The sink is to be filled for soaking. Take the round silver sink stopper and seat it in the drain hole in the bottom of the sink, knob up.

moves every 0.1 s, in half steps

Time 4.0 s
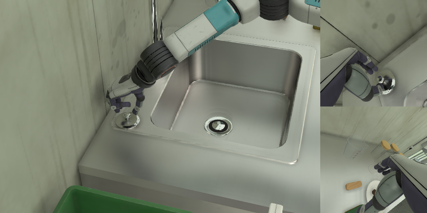C540 R605676638500600500454500589093t515490622i521603619m504605623r487605619l472601598e699637619 L469734522501600500595499468032t515476622i523429623m507428622r491469579l481468571e562660538

L497526501t500501500
L500522500
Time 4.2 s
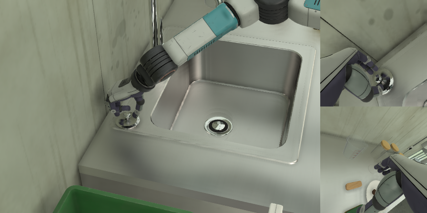C540 R605676638500600500454500589093t515490622i521603619m504605623r487605619l472601598e699637619 L469738522501600500595499468034t515477622i524428623m507428623r491469579l481468571e562662538

hold
hold
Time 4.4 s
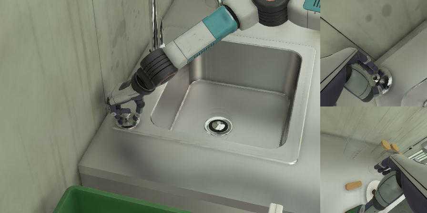C540 R605676638500600500454500589093t515490622i521603619m504605623r487605619l472601598e699637619 L469740522501600500595499468034t515477622i524428623m507428623r491469579l481468571e562663538

hold
hold
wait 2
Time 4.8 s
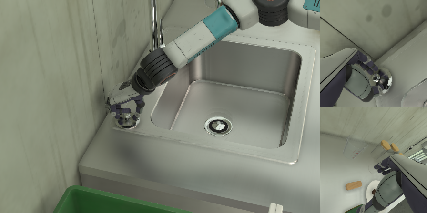C540 R605676638500600500454500589093t515490622i521603619m504605623r487605619l472601598e699637619 L469739522500600500595500468034t515477622i524428623m507428623r491469579l481468571e562663538

hold
Lt500498500m500502500
Lt500496500i500503500m500505500
Lt500496500
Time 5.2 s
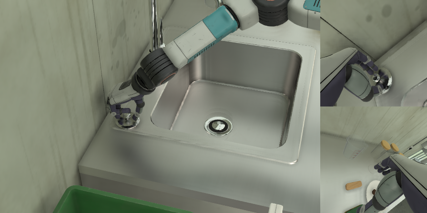C540 R605676638500600500454500589093t515490622i521603619m504605623r487605619l472601598e699637619 L469739522500600500595500468031t515475622i524429623m506430623r491469579l481468571e562663538

Lt500496500i500503500m500505500
Lt500497500i500503500m500505500
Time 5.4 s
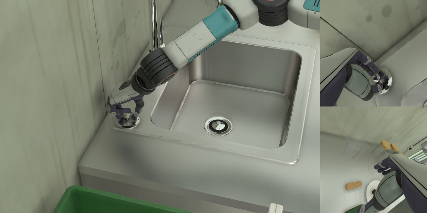C540 R605676638500600500454500589093t515490622i521603619m504605623r487605619l472601598e699637619 L469739523500600500595500468026t515473622i524431623m506433623r491469579l481468571e562663538

Lt500497500i500503500m500505500
Lt500497500i500503500m500505500
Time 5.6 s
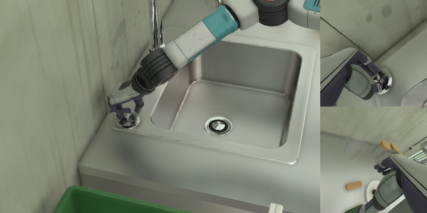C540 R605676638500600500454500589093t515490622i521603619m504605623r487605619l472601598e699637619 L469739523500600500595500468022t515471622i524433623m506436623r491469579l481468571e562663538

Lt500497500i500503500m500505500
Lt500496500i500503500m500505500
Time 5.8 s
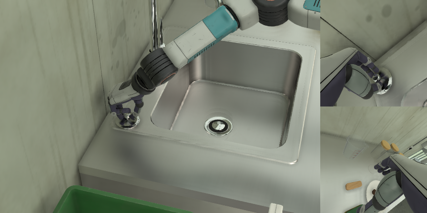C540 R605676638500600500454500589093t515490622i521603619m504605623r487605619l472601598e699637619 L469739523500600500595500468018t515470622i524435623m506439623r491469579l481468571e562663538

Lt500501500i500503500m500501500
Li500503500m500499500
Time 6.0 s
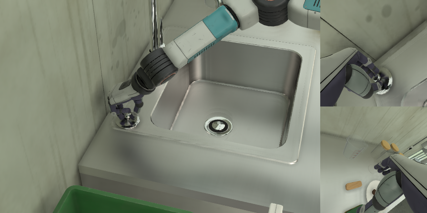C540 R605676638500600500454500589093t515490622i521603619m504605623r487605619l472601598e699637619 L469739523500600500595500468016t516469622i524436623m507440623r491469579l481468571e562663538

Li500503500
Li500503500
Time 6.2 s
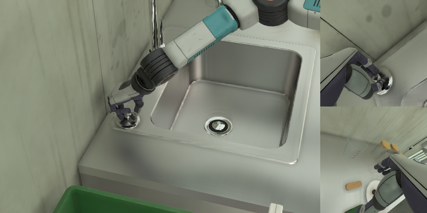C540 R605676638500600500454500589093t515490622i521603619m504605623r487605619l472601598e699637619 L469739523500600500595500468017t515471622i524438623m507439623r491469579l481468571e562663538

Li500504499
Li500505499
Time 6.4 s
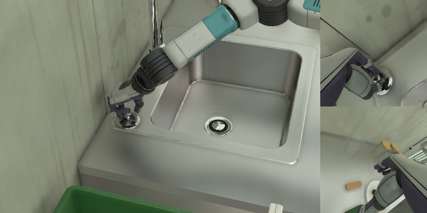C540 R605676639500600500454500589093t515490622i521603619m504605623r487605619l472601598e700637619 L469739523500600500595500468017t515471622i524440622m507439623r491469579l481468571e562663538

hold
R501498498 L501498498t500495499i499499500m500503499r500500499l501500499
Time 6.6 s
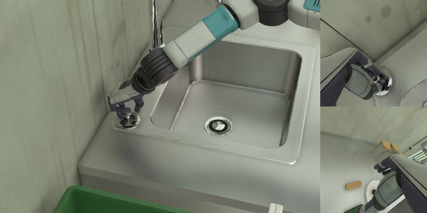C540 R605676638500600500454500589093t515490622i521603619m504605623r487605619l472601598e700637619 L469739523500600500595500467016t515471622i524441622m507439623r491469579l481468571e562663538

L501498498t501491498i499500500m500504498r500501496l502500497
L502496496t501493498i499499500l502501496
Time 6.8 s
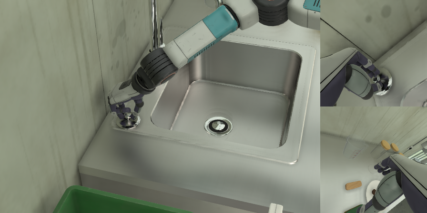C540 R605676638500600500454500589093t515490622i521603619m504605623r487605619l472601598e700637619 L469739523500600500595500468015t515470622i524440622m507440623r492469578l482468570e562663538

L502484496i500502500r500501496l502501496
R501498498 L503470497t500494498i499504499m499505498r500501496l501501496
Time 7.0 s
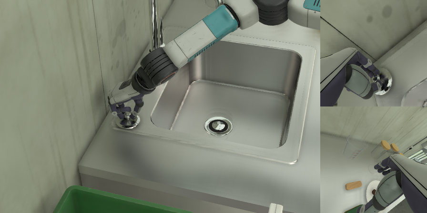C540 R605676638500600500454500589093t515490622i521603619m504605623r487605619l472601598e700637619 L469739522500600500595500468015t516469622i524439622m507439623r492469576l483469568e562662538

L512456498t500493498i499505499r500501496l501501496
L519452495r500501496l501501496
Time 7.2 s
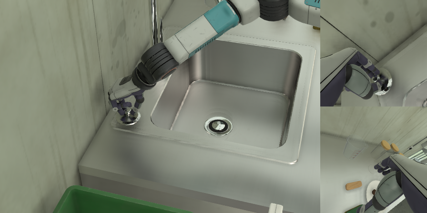C540 R605676638500600500454500589093t515490622i521603619m504605623r487605619l472601598e699637619 L470734522500600500595500468014t516469621i523440622m506440622r492470573l483470564e563659539

L521462496r500501496l501500497
R502500501 L519476497r500501496l501500497
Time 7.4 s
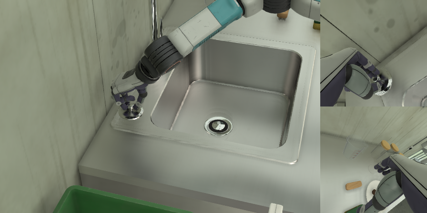C540 R605676638500600500454500589093t515490622i521603619m504605623r487605619l472601598e699637619 L473729522500600500595500468014t515469621i523441622m506440622r492471571l483470562e564655541

L511488496
R501500498 L504496495t500492498i500503499m500504499r500501496l501499498
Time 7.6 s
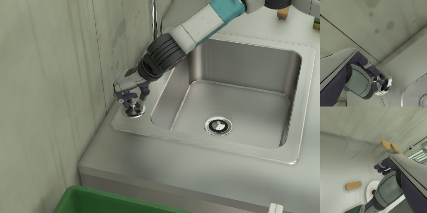C540 R605676639500600500454500589093t515490622i521603619m504605623r487605619l472601598e699637619 L474728521500600500595500468014t515469622i523441622m506440622r492471569l483470560e565654542

hold
R501498498 L502500501
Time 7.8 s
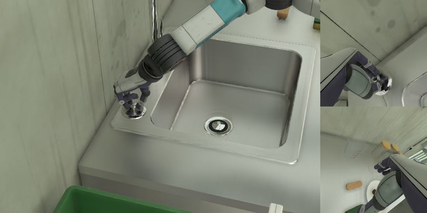C540 R605676638500600500453500589093t515490622i521603619m504605623r487605619l472601598e699637619 L474728520500600500595500468014t515469622i524441622m506440623r492472568l484470559e565654541

R501500503 L505500509r500500497l500500499
R501498503 L522500516
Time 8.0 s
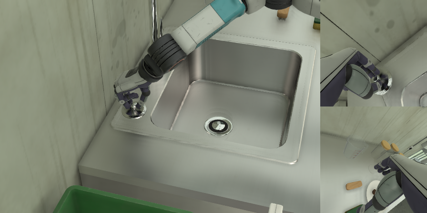C540 R605676638500600500454500589093t515490622i521603619m504605623r487605619l472601598e699637619 L474728521500600500595500468014t515469622i524441622m506440623r492472567l484469559e565653542

R502498501 L542500520500502500500
L565504530
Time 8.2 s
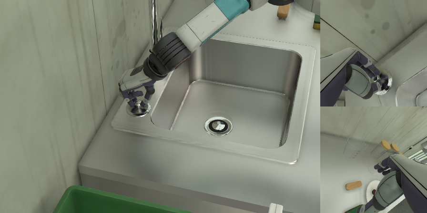C540 R605676638500600500454500589093t515490622i521603619m504605623r487605619l472601598e699637619 L478728523500600500594500467014t515469622i524441622m506440623r492472566l483470558e568652546

L584508538499504497500
L591516541m500505498r500499498
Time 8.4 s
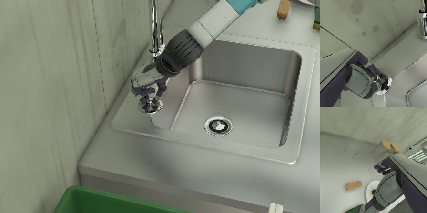C540 R605676638500600500454500589093t515490622i521603619m504605623r487605619l472601598e699637619 L487729528501600500594499466014t515469622i524441622m506440623r492472566l483470558e574649552

L590524545499506497500t500491497i499504499m500506498
L585532550498506495500t500492498m500505498l501499500
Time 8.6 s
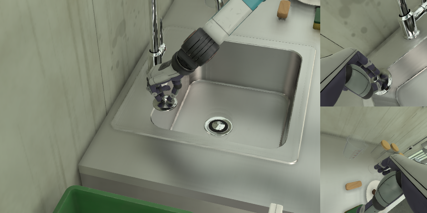C540 R605676638500600500454500589093t515490622i521603619m504605623r487605619l472601598e699637619 L497732533501600499593499464014t515469622i524441622m506440623r492471565l483470557e580649558

L583540551498506495500t500491497m500506498r499500498
L578546551499506497500t500493498i499503499m500505498
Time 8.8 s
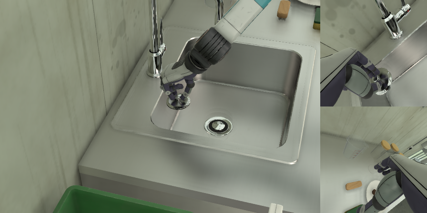C540 R605676638500600500454500589093t515490622i521603619m504605623r487605619l472601598e699637619 L506736538503600498592497462014t515469622i524441622m506440623r492471565l483469557e587650564

L573552553500506496500e550516536
L569556553500506496500l500500501e534498521
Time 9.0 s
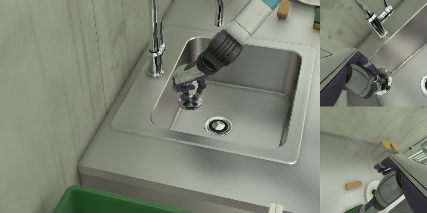C540 R605676638500600500454500589093t515490622i521603619m504605623r487605619l472601598e699637619 L514742544504600498592496460014t515469622i523441622m506440623r492471564l483469557e592652568

L566560554499506497500t501492498e520484509
L562564553499506497500e510480502
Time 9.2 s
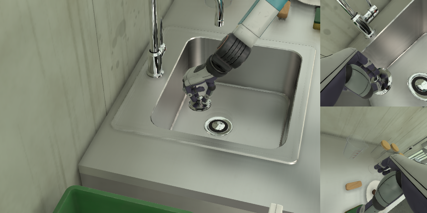C540 R605676638500600500454500589093t515490622i521603619m504605623r487605619l472601598e699636619 L522749550505600498591495458014t515469622i523441622m506440623r492471564l483469557e595650569

L560566552499504497500e503492499
L554566547499502497500e500502500
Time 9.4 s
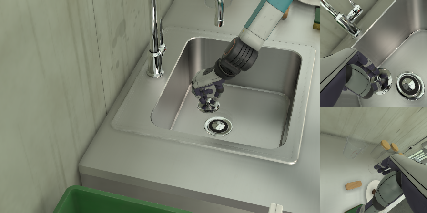C540 R605676638500600500454500589093t515490622i521603619m504605623r487605619l472601598e700637619 L528756556506600497590494456014t515469622i523440622m506440623r492471564l482469557e596649570

R500498500 L547566544e502520505
R498498499 L530556530e501528507
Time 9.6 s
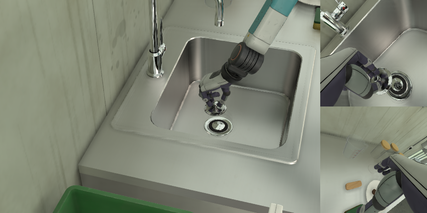C540 R605676638500600500454500589093t515490622i521603619m504605623r487605619l472601598e700637619 L534764561506600497590493456014t515469622i523440622m506440623r492471564l482469557e596651570

L518542514e496526505
L507522505t500491497e494514499
